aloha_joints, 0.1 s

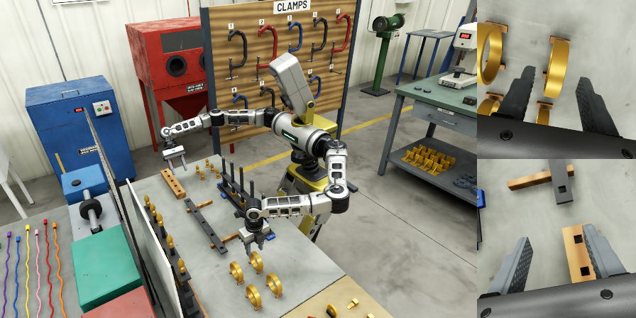R joints 88 44 -93 41 -49 88 -94, 566 -322 147, 1 62 -79, 100 -2 0, 55. L joints 88 48 -93 82 -91 85 -58, 513 287 95, 0 0 -100, -100 2 0, 45. Torso joints 388. Base. Camera 955 956 1019, -43 -73 -53, -85 53 -4
[1.528, 0.839, -1.630, 1.429, -1.587, 1.475, -1.004, 0.41, 1.533, 0.768, -1.630, 0.714, -0.858, 1.534, -1.646, 0.50, 0.388, 0.000, 0.000, 0.000]

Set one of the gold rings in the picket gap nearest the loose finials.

[1.490, 0.835, -1.639, 1.421, -1.608, 1.433, -1.005, 0.41, 1.533, 0.769, -1.630, 0.714, -0.858, 1.533, -1.646, 0.50, 0.388, 0.000, 0.000, 0.000]
